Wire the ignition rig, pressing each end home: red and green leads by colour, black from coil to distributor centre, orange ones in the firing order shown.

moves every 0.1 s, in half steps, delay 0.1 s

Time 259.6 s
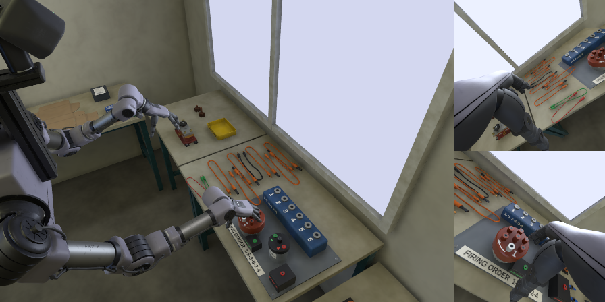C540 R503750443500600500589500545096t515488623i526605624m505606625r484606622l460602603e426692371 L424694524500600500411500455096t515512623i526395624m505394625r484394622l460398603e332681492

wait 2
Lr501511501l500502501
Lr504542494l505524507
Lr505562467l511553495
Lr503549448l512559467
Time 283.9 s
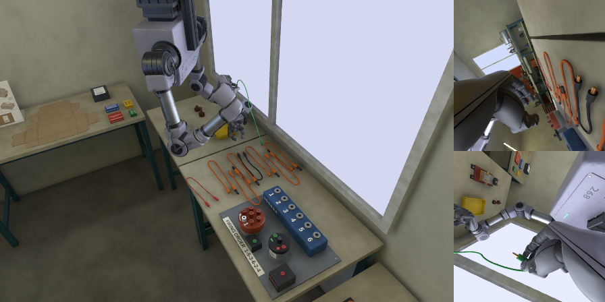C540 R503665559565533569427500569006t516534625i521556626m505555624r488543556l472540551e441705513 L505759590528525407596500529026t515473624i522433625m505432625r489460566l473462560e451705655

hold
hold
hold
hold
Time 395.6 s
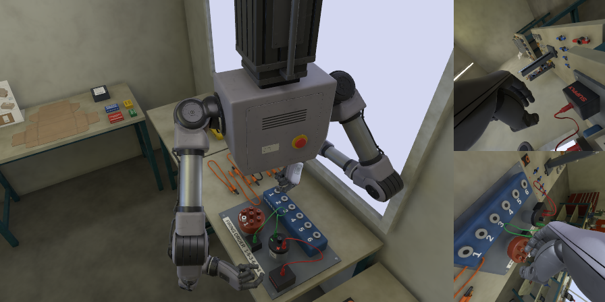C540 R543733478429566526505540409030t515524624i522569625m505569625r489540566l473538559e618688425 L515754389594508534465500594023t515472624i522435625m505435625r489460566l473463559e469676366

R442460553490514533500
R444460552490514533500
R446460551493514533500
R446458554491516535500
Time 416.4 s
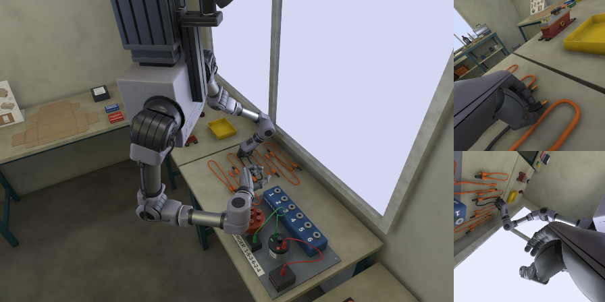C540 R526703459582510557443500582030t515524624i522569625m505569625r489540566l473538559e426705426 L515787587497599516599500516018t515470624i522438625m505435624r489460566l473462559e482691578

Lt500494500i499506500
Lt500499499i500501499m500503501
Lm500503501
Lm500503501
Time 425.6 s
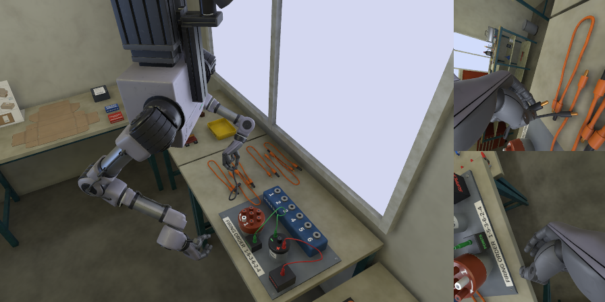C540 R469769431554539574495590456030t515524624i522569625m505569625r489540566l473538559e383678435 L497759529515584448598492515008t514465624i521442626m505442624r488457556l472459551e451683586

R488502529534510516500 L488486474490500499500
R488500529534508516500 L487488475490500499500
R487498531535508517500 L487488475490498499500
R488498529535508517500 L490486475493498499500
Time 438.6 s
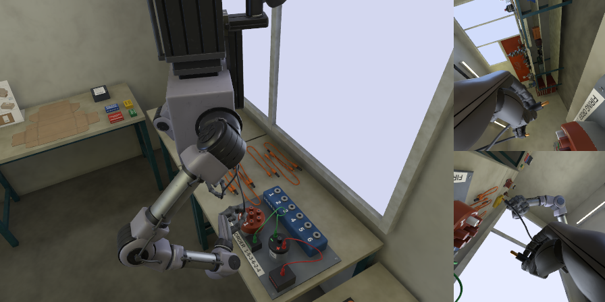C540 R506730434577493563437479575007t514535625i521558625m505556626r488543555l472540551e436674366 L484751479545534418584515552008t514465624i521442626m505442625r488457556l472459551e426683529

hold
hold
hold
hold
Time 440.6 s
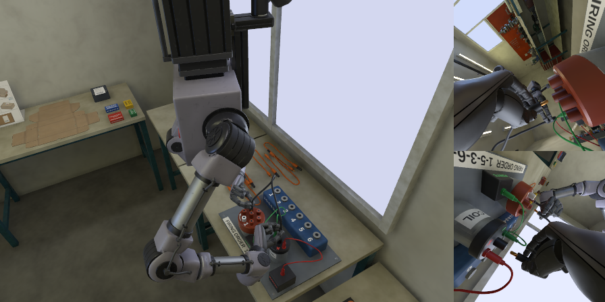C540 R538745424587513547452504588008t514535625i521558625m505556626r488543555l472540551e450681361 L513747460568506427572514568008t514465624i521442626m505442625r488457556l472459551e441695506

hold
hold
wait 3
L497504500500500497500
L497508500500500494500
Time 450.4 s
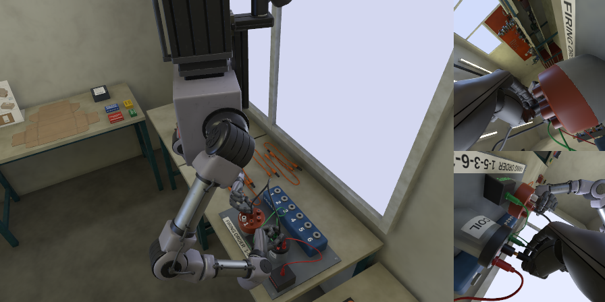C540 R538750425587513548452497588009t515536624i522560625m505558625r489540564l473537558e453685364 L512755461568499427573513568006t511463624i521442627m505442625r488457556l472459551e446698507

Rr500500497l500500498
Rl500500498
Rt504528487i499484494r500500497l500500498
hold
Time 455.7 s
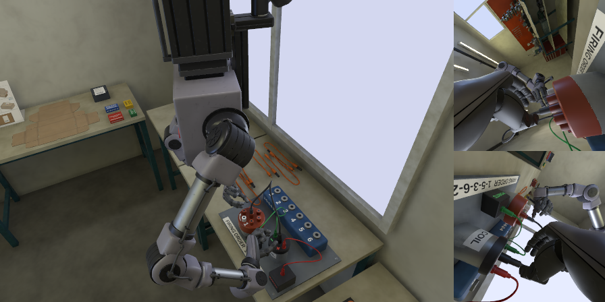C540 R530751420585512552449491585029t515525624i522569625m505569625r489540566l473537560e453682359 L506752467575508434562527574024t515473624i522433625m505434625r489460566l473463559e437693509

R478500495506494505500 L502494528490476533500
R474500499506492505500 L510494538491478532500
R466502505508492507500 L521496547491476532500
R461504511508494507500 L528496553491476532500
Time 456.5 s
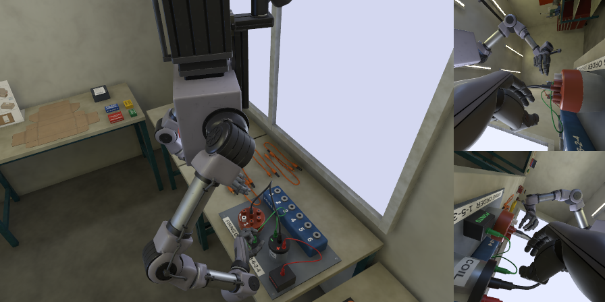C540 R517751422578513561442479579029t515525624i522569625m505569625r489540566l473537560e450681360 L512751485582537457517557581024t515473624i522433625m505434625r489460566l473463559e429687513

R447508528508494507500 L526498543488478529500
R448508527508494507500 L526498541488478529500
R447508525506494508500 L526498541488476529500
R445508527506494508500 L526498541485476529500
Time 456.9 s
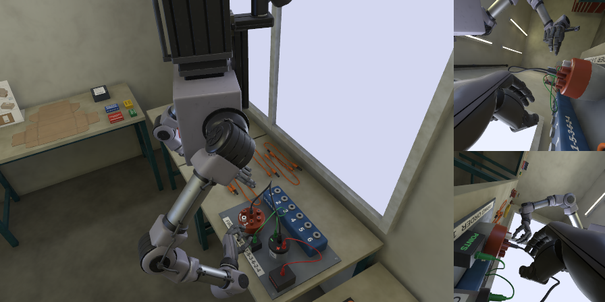C540 R507752427576514564441473576029t515525624i522569625m505569625r489540566l473537560e445680366 L517751493579549465494564577024t515473624i522433625m505434625r489460566l473463559e427685516

R445508527506492508500 L524498542485476529500
R447508528506492508500 L526498541485476529500
R445508527506494508500 L526498541485476529500
R445508527506494508500 L523500541487476528500
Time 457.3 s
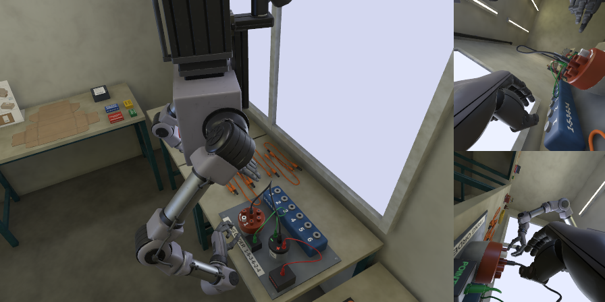C540 R496754432572515568439466572029t515525624i522569625m505569625r489540566l473537560e442680372 L522751502573563472468567567024t515473624i522433625m505434625r489460566l473463559e426683519

R445506527506494508500 L523498541485476527500
R447506525506494508500 L523498541485476527500
R445506527505494510500 L521498539485476527500
R448506527505492510500 L520500541483474525500
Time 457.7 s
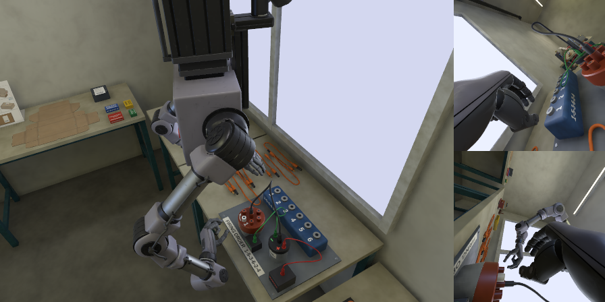C540 R483755438568516572439458567029t515525624i522569625m505569625r489540566l473537560e439680379 L527752511562575476442564550024t515473624i522433625m505434625r489460566l473463559e425682523

R448504527505492510500 L520500541485474524500
R452504525506494508500 L518500537486476522500
R455504522505494507500 L517500533489478519500
R462502520505494507500 L512500529488480516500
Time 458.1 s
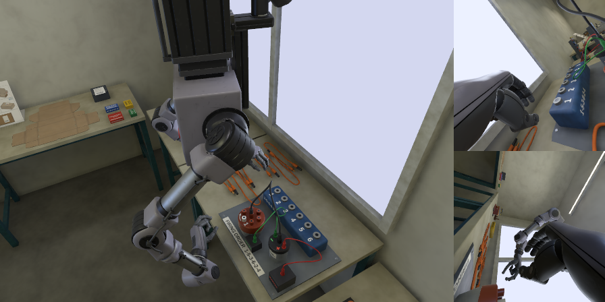C540 R472756444564517575439452563029t515525624i522569625m505569625r489540566l473537560e437680384 L531752519552582477424557532024t515473624i522433625m505434625r489460566l473463559e425681528

R473502513503496505500 L510500522492484512500
R478502510502498504500 L507500516495488509500
hold
R496500502
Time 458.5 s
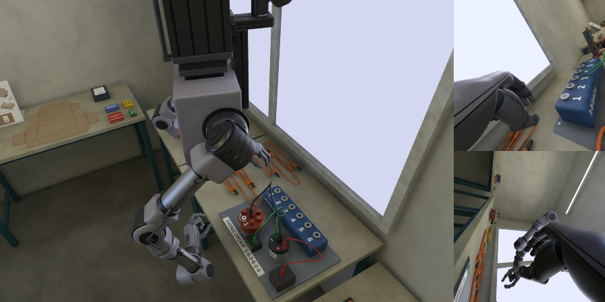C540 R465757447561518577439448560029t515525624i522569625m505569625r489540566l473537560e437680387 L532752524547585477416551519024t515473624i522433625m505434625r489460566l473463559e426681530

hold
hold
hold
B497504494
B492510482
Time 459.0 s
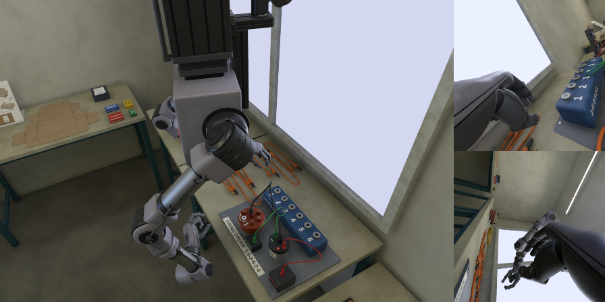C540 R465757447561518577439448560029t515525624i522569625m505569625r489540566l473537560e436680388 L533752525547586477416551518024t515473624i522433625m505434625r489460566l473463559e425680530

B486517469
B481524457
B476531446
B472537435
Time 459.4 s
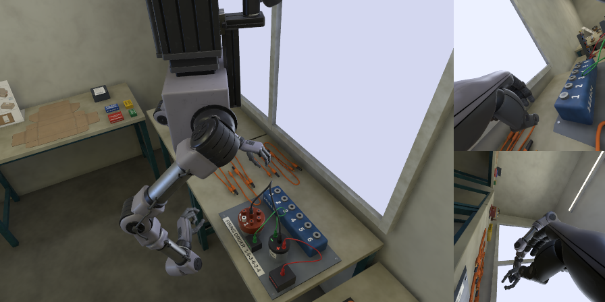C540 R458757455568518571445448565029t515525624i522569625m505569625r489540566l473537560e426680397 L532752526544586473418551526024t515473624i522433625m505434625r489460566l473463559e426681539

L500500503 B468543427
B466545422
B465547419
B466548418
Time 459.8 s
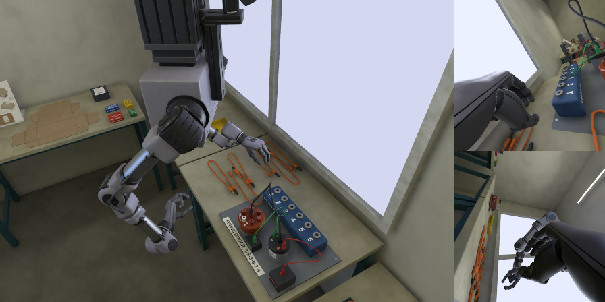C540 R446757474579518558457448574029t515525624i522569625m505569625r489540566l473537560e402680424 L532752530539586466424551540024t515473624i522433625m505434625r489460566l473463559e430681564

B466547419
B468545423
B470540429
B473535438
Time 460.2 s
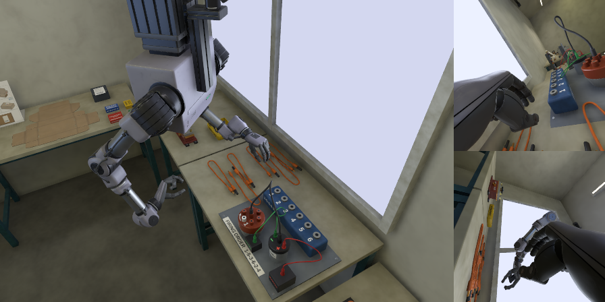C540 R435757503591518536478448583029t515525624i522569625m505569625r489540566l473537560e382680461 L532752535529586457437551558024t515473624i522433625m505434625r489460566l473463559e441681591

B477530448
B482524459
B487516471
B493509483
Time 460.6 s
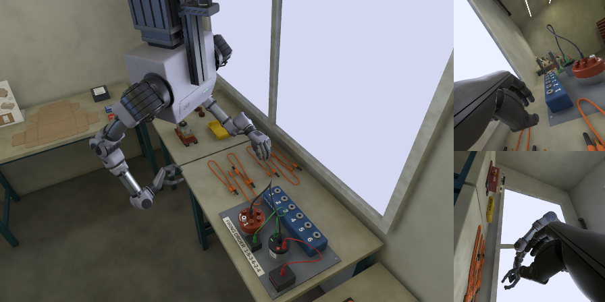C540 R432757518595518524489448585029t515525624i522569625m505569625r489540566l473537560e374680488 L533752538523586454445551566024t515473624i522433625m505434625r489460566l473463559e452681607

hold
hold
hold
hold
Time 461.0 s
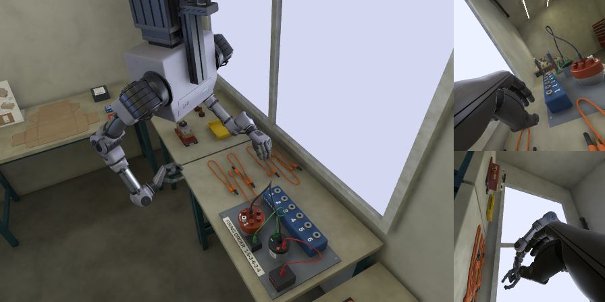C540 R432757521596518521491448585029t515525624i522569625m505569625r489540566l473537560e373680493 L534752537521585453447551568024t515473624i522433625m505434625r489460566l473463559e455681610

hold
hold
L503506503500494506500
L506512505501488511500
L511518509500482516500
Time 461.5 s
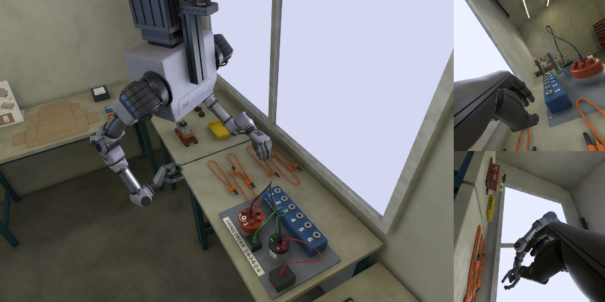C540 R432757521596518521491448585029t515525624i522569625m505569625r489540566l473537560e373680493 L534752538521586453445550567024t515473624i522433625m505434625r489460566l473463559e455681610

L511522512501478517500
L513526516503472521500
L514528520506470521500
L515530526507468519500
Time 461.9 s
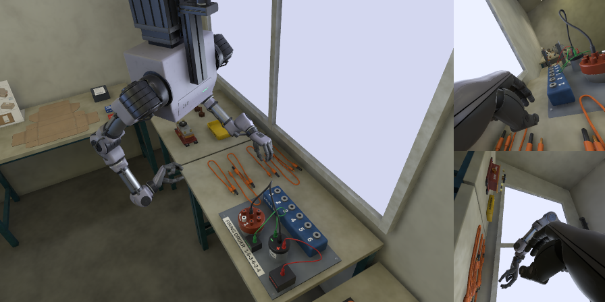C540 R432757521596518521491448585029t515525624i522569625m505569625r489540566l473537560e373680493 L536757540517589457430542558024t515473624i522433625m505434625r489460566l473463559e454682608

L515530531508468518500
L514532536510468516500
L513530537514468515500
L511530539515468513500
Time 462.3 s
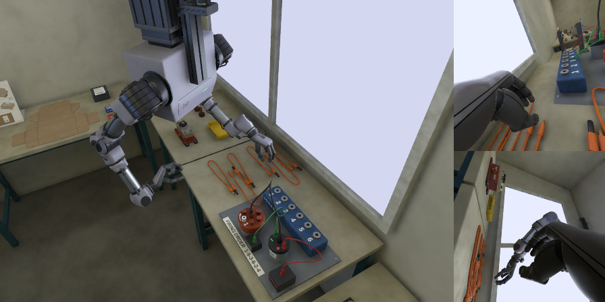C540 R432757521596518521491448585029t515525624i522569625m505569625r489540566l473537560e373680493 L539763547514593465414529542024t515473624i522433625m505434625r489460566l473463559e453683606

L510528540515468513500
L510526540512468513500
L512524542512466513500
L513522537509466511500
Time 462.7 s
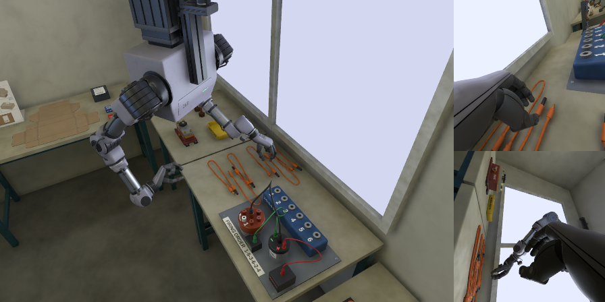C540 R432757521596518521491448585029t515525624i522569625m505569625r489540566l473537560e373680493 L541769555510597477404516524024t515473624i522433625m505434625r489460566l473463559e452684604

L512520529507464511500
L510516519501464511500
L508512509498464509500
L506510502495464506500
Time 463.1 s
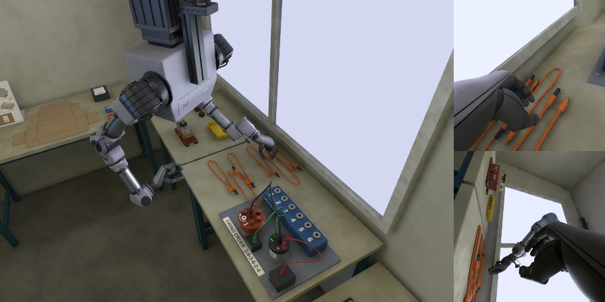C540 R432757521596518521491448585029t515525624i522569625m505569625r489540566l473537560e373680493 L543773562508598483400508502024t515473624i522433625m505434625r489460566l473463559e453687601

L504510498493464505500
L502510494493466505500
L502508494495470503500
L502506494495472503500
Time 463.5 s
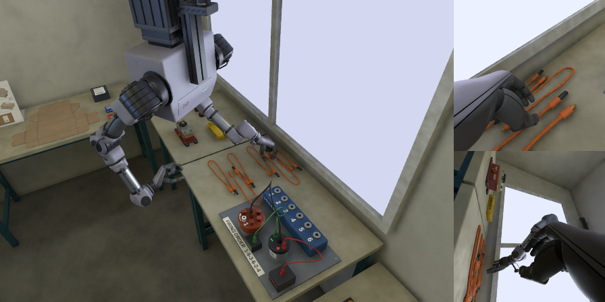C540 R432757521596518521491448585029t515525624i522569625m505569625r489540566l473537560e373680493 L544776562508598480403503474024t515473624i522433625m505434625r489460566l473463559e453690596

L501506496495476503500
L501504496496482502500
L500504497497488500500
L500502500499494502500
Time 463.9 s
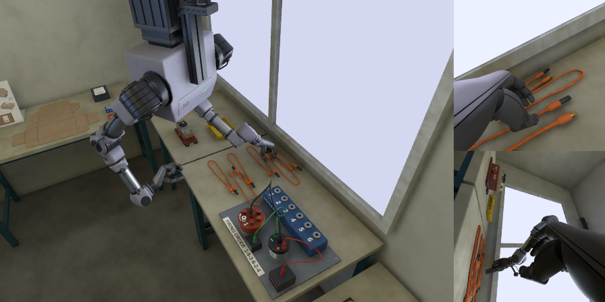C540 R432757521596518521491448585029t515525624i522569625m505569625r489540566l473537560e373680493 L545777561510597478409500459024t515473624i522433625m505434625r489460566l473463559e452692591

hold
hold
hold
hold
L509506484504500501500
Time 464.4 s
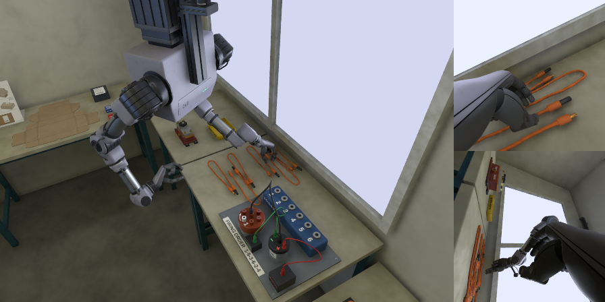C540 R432757521596518521491448585029t515525624i522569625m505569625r489540566l473537560e373680493 L545777561510597478410499455024t515473624i522433625m505434625r489460566l473463559e452692590

L517512467509500502500
L523520454512500505500
L522528459512500505500
L515534473507500504500
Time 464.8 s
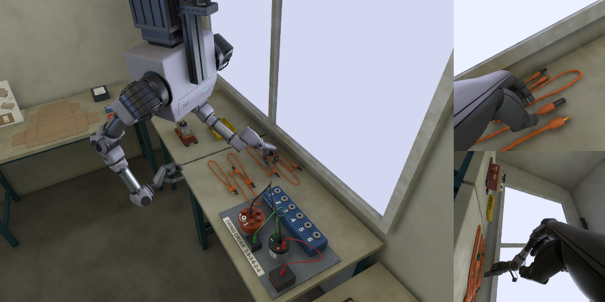C540 R432757521596518521491448585029t515525624i522569625m505569625r489540566l473537560e373680493 L547779557509598481411499455024t515473624i522433625m505434625r489460566l473463559e455696583

L503536490
L500530500
L500524500
hold
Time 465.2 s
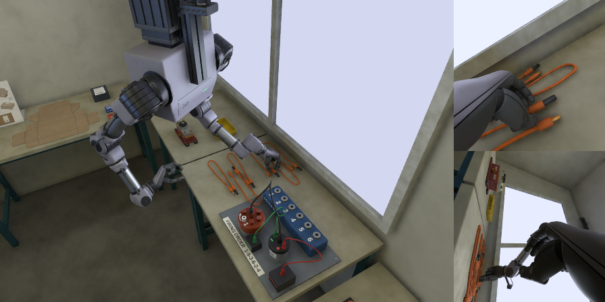C540 R432757521596518521491448585029t515525624i522569625m505569625r489540566l473537560e373680493 L549786552506599486411499455024t515473624i522433625m505434625r489460566l473463559e459699577

L497508500
Lt500497500i500503500m500500502
Lt500495500i500505500m500502501
hold
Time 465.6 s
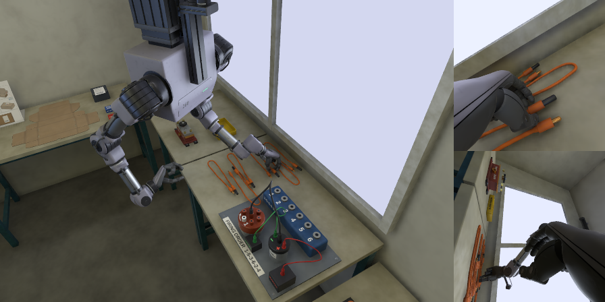C540 R432757521596518521491448585029t515525624i522569625m505569625r489540566l473537560e373680493 L550787553507599486410500455023t515473624i522434625m505436624r489460566l473463559e459700577

Lt500495500i500505500m500503501
Lt500495500i500505500
Lt500494500i500505500m500503501
Lt500499500i500500499m500503501
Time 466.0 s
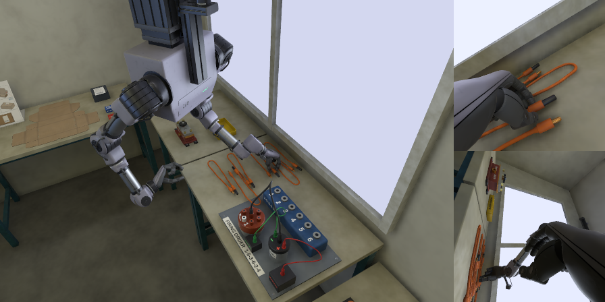C540 R433757521596518521491448585029t515525624i522569625m505569625r489540566l473537560e373680493 L550787553507599486410500456015t515469625i522440626m505438624r489460566l473463559e459700577

Li500500499m500504501
hold
Lm500504501
Li500499500m500504500
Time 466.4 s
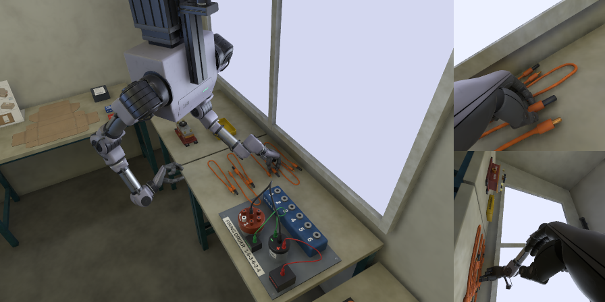C540 R433757521596518521491448585029t515525624i522569625m505569625r489540566l473537560e373680493 L550787553507599486410500456015t514470625i522440625m505441625r489460566l473463559e459700577

Lt501495499m500499500
Lt502482495i500506498m500505498r500500499l500500499
Lt503471489i499513496m500511495r500500497l500500498
Lt504465483i499518493m500517492l500500497
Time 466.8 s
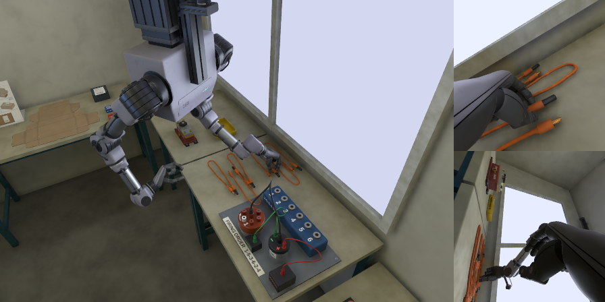C540 R433757521596518521491448585029t515525624i522569625m505569625r489540566l473537560e373680493 L550787553507599486410500456012t515467625i522439625m505441624r489460566l473463559e459700577

Lt505466483m500516493r500500497
Lr500500497l500500498
Lr500500497l500500498
Lr500500497l500500498
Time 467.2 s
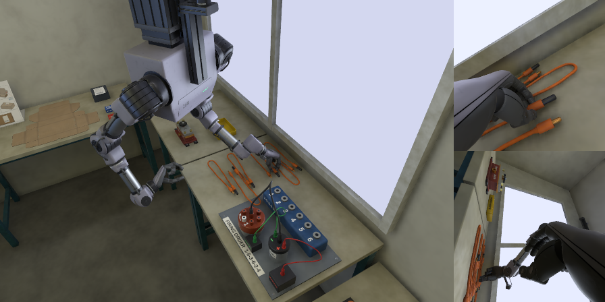C540 R433757521596518521491448585029t515525624i522569625m505569625r489540566l473537560e373680493 L550787553507599486410500456009t514464624i522439625m505441624r489460562l473463556e459700577

hold
Lr500499497l500499498
hold
hold
